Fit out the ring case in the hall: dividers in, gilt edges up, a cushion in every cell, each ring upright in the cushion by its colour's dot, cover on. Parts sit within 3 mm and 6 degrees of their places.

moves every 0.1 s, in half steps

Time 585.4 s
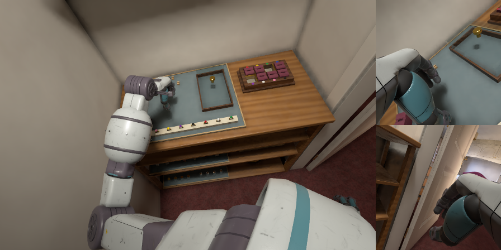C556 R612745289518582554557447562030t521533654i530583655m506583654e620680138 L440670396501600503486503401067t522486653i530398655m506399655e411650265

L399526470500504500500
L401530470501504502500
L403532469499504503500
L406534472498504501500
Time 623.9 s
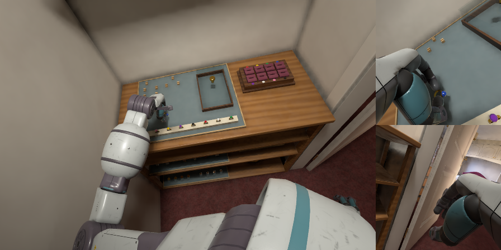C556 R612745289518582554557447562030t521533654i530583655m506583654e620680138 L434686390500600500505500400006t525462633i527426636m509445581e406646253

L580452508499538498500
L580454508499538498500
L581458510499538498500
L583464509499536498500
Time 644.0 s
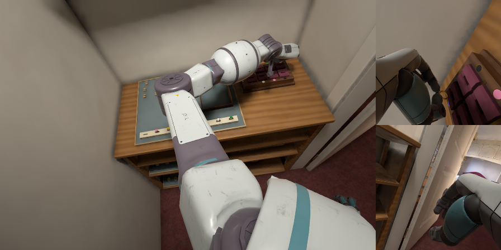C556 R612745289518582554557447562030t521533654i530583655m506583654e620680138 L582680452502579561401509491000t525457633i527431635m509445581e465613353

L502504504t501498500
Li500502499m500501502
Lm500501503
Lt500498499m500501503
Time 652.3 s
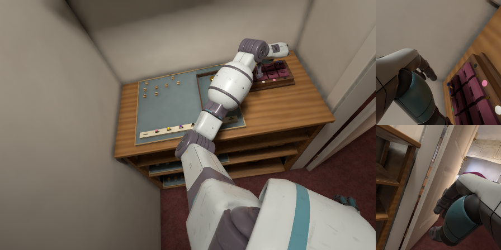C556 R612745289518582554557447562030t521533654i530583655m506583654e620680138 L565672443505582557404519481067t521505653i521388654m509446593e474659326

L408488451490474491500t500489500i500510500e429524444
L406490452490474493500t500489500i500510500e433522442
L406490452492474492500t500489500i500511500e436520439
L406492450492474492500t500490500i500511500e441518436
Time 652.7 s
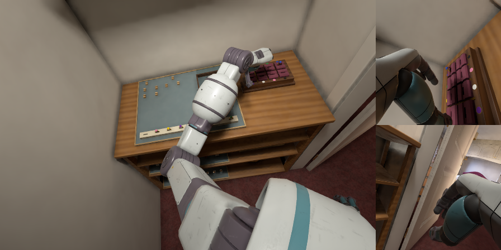C556 R612745289518582554557447562030t521533654i530583655m506583654e620680138 L546670433500585552410523463047t521491653i521401655m509446593e459664314

L406494450490474491500t500489500i501511500e445518435
L406496450490474491500t500490500i501511500e451518434
L404498451490474493500t500490500i501511500e455516433
L405500453492474492500t500490500i501510500e460516430
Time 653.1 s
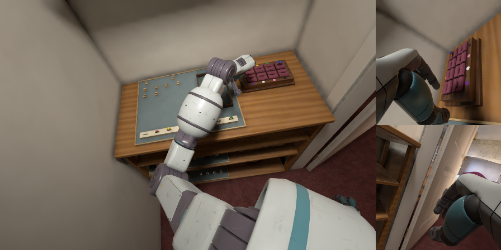C556 R612745289518582554557447562030t521533654i530583655m506583654e620680138 L525669422497589546421526445028t521478653i522415655m509446593e448668299

L405502453492474492500t500490500i500504500e464516429
L404504451490472493500t500490500i500503500e470516428
L404500451490472493500t500501500i500501500e474514431
L406500450490474493500t500498499i501506499m500500498e478512431
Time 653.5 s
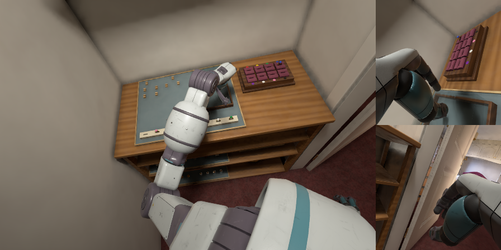C556 R612745289518582554557447562030t521533654i530583655m506583654e620680138 L505669411494591540434527430018t521471653i523419655m509446593e441671284

L406502450490474493500t500498500i500501500m499500500
L405502453490474493500t500495500m500500501
L402504452490474491500t500495500m500500501
L404502451490472491500t500498500i500501500
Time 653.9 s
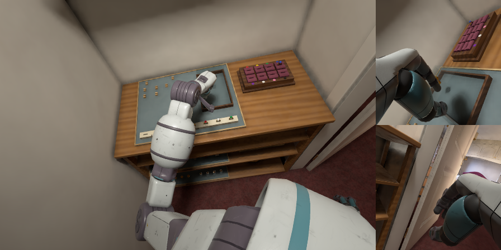C556 R612745289518582554557447562030t521533654i530583655m506583654e620680138 L484669401494594533451526417013t521466653i523420655m509446593e437673269

L404504451490472493500t501496499i501505499m500500497e497510438
L405506453490474493500t499500500i500499500m500499500e500510441
L402508452490474493500t500499500i500498500m500500501e501508443
L402510452490472493500
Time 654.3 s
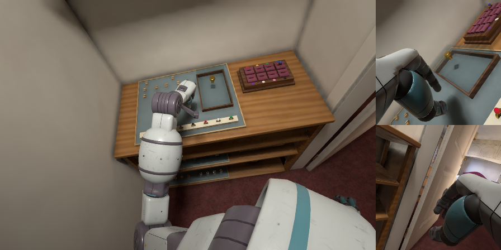C556 R612745289518582554557447562030t521533654i530583655m506583654e620680138 L464670390494596526469523408012t521465653i523420654m509446593e436675256

L404514451490472491500
L405520453490474491500
L405524453490474493500
L405526453490472493500
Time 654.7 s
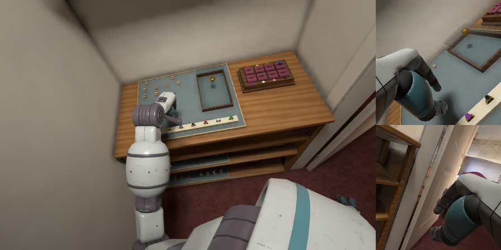C556 R612745289518582554557447562030t521533654i530583655m506583654e620680138 L444674380495598519489519402011t521465653i524420654m509446593e436675244

L406528452490472493500
L410530455492474492500
L416530459492478492500e511504466
L435526468494484496500
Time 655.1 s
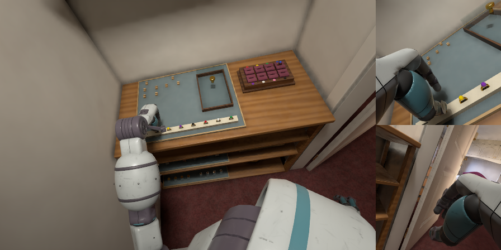C556 R612745289518582554557447562030t521533654i530583655m506583654e620680138 L426679370499599513507513401011t521465653i524420654m509446593e438676235

L457518477495490498500
L477510488498494501500
hold
hold
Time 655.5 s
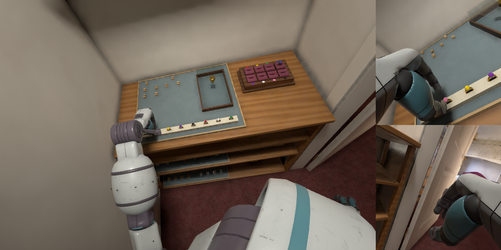C556 R612745289518582554557447562030t521533654i530583655m506583654e620680138 L422681368499599512511512401011t521465653i524420654m509446593e438676233

hold
L500518504497500499500
L500532509
L500536509
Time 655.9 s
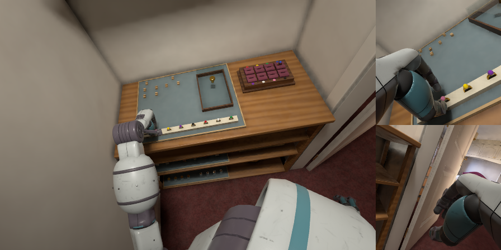C556 R612745289518582554557447562030t521533654i530583655m506583654e620680138 L422686369499599511511511401011t521465653i524420654m509446593e439676233

L500530504
L500518500
hold
hold
hold
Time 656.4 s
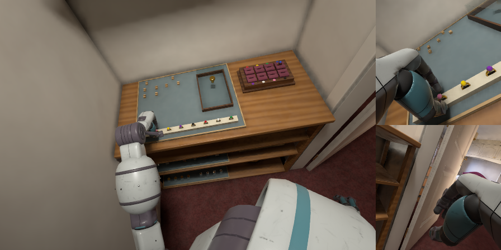C556 R612745289518582554557447562030t521533654i530583655m506583654e620680138 L422689369499599511511511401011t521465653i524420654m509446593e440677233

Lt500499500
Lt500496500i500503500
Lt500496500
L500500500500502500500t500496500i500503500
Lt500496500i500503500
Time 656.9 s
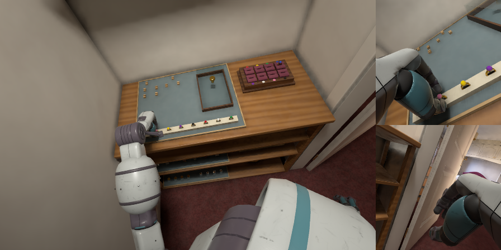C556 R612745289518582554557447562030t521533654i530583655m506583654e620680138 L422689369499599511510511401005t522460653i524423655m509446593e440677233

L500500500500500500500i500503500
Lt500496500i501503500
Lt500496500i501504500
hold
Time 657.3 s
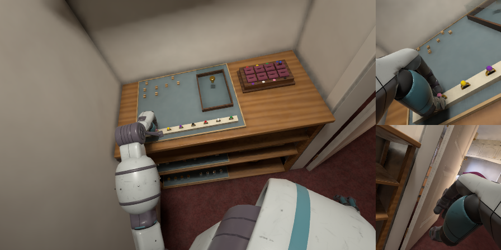C556 R612745289518582554557447562030t521533654i530583655m506583654e620680138 L422689369499599511510511401000t522456653i524426655m509446593e440677232

Lt500500499i499500500
Lt500496499i500503499m500500498
Lt501493498i501507498m500501496
L500498500
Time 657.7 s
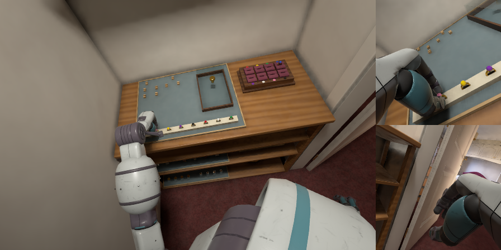C556 R612745289518582554557447562030t521533654i530583655m506583654e620680138 L422689369499599511510511401000t522456653i524427655m509446590e440677232

L500494500t500492498i501507498m500500496
L500488500m500500496
L500480500i501507498m500500496
L503474501t501493498m500500496
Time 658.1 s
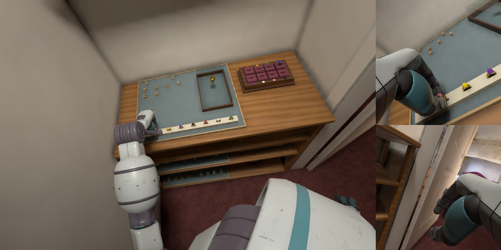C556 R612745289518582554557447562030t521533654i530583655m506583654e620680138 L422686369499599511510511401000t521455653i524427655m509446585e439676233

L519466509
L541458519m500500496
L567450532
L582448538498502501500m500499497
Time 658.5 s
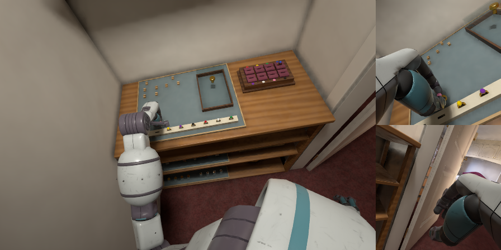C556 R612745289518582554557447562030t521533654i530583655m506583654e620680138 L432676374499599511510511401000t521455653i524427655m509446581e438676239

L590452541e505506570
L594458544
L599468546m500499498
L599476546
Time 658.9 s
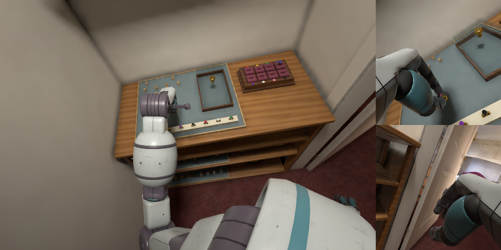C556 R612745289518582554557447562030t521533654i530583655m506583654e620680138 L452668383498599511510511401000t521455653i524428655m509445579e440677254

L601484545500502500500
L602490547
L604496546
L604500546
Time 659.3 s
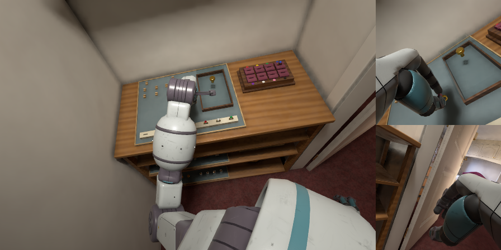C556 R612745289518582554557447562030t521533654i530583655m506583654e620680138 L474667393498599510509511401000t521455653i524428655m509444578e445678269

L602500547500502500500
L602498547
L602498547
L604500546
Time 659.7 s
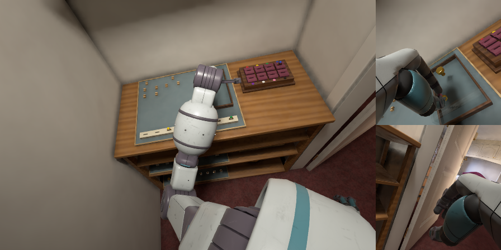C556 R612745289518582554557447562030t521533654i530583655m506583654e620680138 L496667403498599510509510401000t521455653i524428655m509444578e455678284

L604500546
L602500547500502500500
L602500547
L602502547
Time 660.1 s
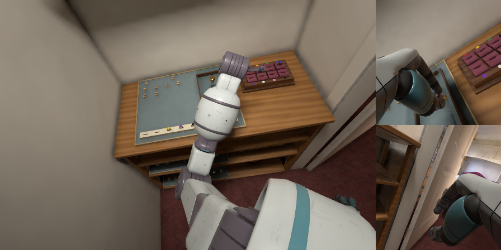C556 R612745289518582554557447562030t521533654i530583655m506583654e620680138 L518667413498600509508510401000t521455653i524428655m509444578e468678298

L602504547
L604508546
L601512545
L601516545
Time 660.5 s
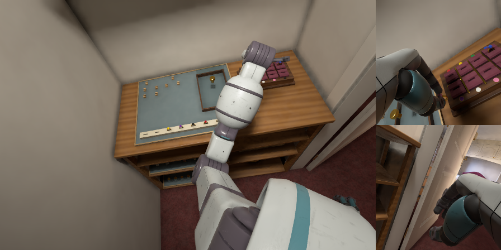C556 R612745289518582554557447562030t521533654i530583655m506583654e620680138 L539669422497600509508509401000t521455653i524428655m509444578e484676309

L599522546500500500500
L599528546
L596530545
L590530541502502499500t502493498
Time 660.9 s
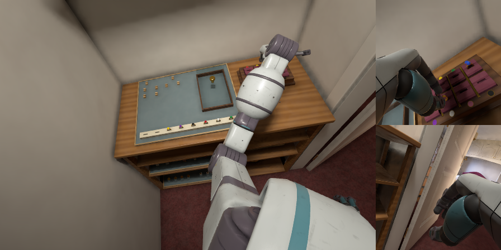C556 R612745289518582554557447562030t521533654i530583655m506583654e620680138 L560675432497600508508508401000t521455653i524428655m509444578e501672316

L570528530
L547526521
L520516511
hold
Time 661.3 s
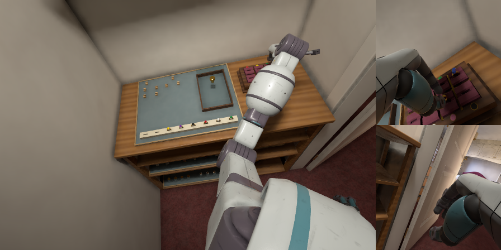C556 R612745289518582554557447562030t521533654i530583655m506583654e620680138 L569679436497600509507509401000t522455653i524428655m509444578e509670319

L499500498
hold
hold
L500502500501502497500
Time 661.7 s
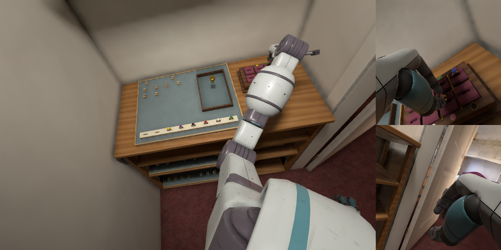C556 R612745289518582554557447562030t521533654i530583655m506583654e620680138 L569679436498600509507509401000t522455653i524428655m509444578e509671319

L500502500500504496500
L497502499500504496500
L497500499500504496500
L497502499500506496500
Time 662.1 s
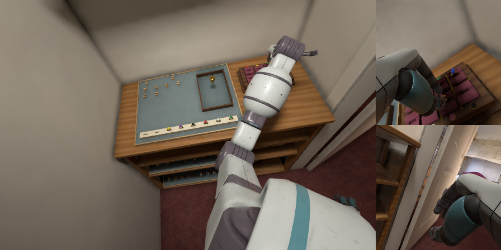C556 R612745289518582554557447562030t521533654i530583655m506583654e620680138 L569679436501600510504509401000t522455653i524428655m509444578e508671318

L499502498502506495500
L497502499502504495500
L497500499500504496500
L500500500500506496500
